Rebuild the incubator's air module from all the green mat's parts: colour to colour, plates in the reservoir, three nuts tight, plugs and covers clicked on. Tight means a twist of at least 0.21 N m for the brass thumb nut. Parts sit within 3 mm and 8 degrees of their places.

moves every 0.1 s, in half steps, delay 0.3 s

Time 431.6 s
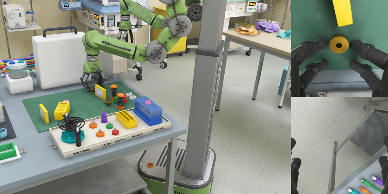C525 R473632730501600500466500406126t518426647i518574647m482574647r482426647e542594707 L438657611496600508411500455036t518526646i518474646m482474647r482525647e516607608

Lt500492500i500508500m500508500r500491500
Lt500488500i500512500m500511500r500489500
Lt500494499i500509498m500509498r500491498
Lt500488495i500520492m500519492r500481492
Lt500479489i500532483m500528484r500472484
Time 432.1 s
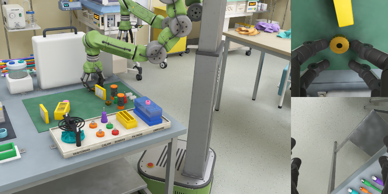C525 R473632730501600500466500406126t518426647i518574647m482574647r482426647e542594707 L438657611496600508411500455027t518522646i518478647m482478647r482521647e516607608

L502496499t500477489i500533483m500526485r500474485
L501476497500496500500t500475488i500534482m500521488r500479488
L501450491500490500500i500534483m500520490r500480489
L500420477500476500500t500476489
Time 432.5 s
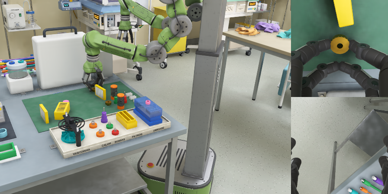C525 R473632730501600500466500406126t518426647i518574647m482574647r482426647e542594707 L438657611496600508411500455020t518518646i518482646m482494641r482505641e516607608

L500402460500458500500
L499420434500430500500
L499454411499404498500e485482488
L497476401499394498500e482490485
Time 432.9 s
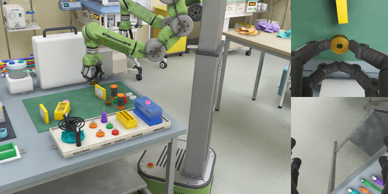C525 R473632730501600500466500406126t518426647i518574647m482574647r482426647e542594707 L438644607494600507418500443020t518518646i518482646m482495641r482505641e515604607

L497484401500394500500e480494482
L497488401500394500500e476494481
L497488401497394499500e472492476
L496488403497396499500e469490473
